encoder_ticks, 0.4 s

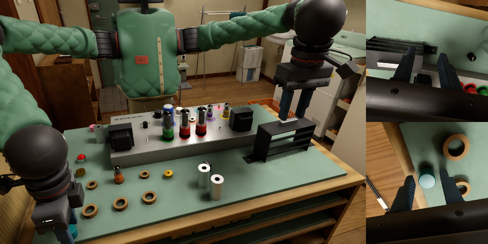R joints 111 33 -125 73 -66 74 -59, 964 -286 32, 0 -1 -100, -100 0 0, 40. L joints 113 37 -105 79 108 -92 40, 908 245 209, 0 0 -100, 0 -100 0, 36. Torso joints 490. Base. Camera 1303 -129 470, -83 22 -51, 25 97 0
3312,2418,628,2875,1295,2890,1381,40,3338,2469,852,2948,3275,997,2503,36,490,0,0,2048

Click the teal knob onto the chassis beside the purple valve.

3311,2419,628,2875,1295,2890,1381,11,3338,2469,852,2949,3275,997,2503,36,490,0,0,2048
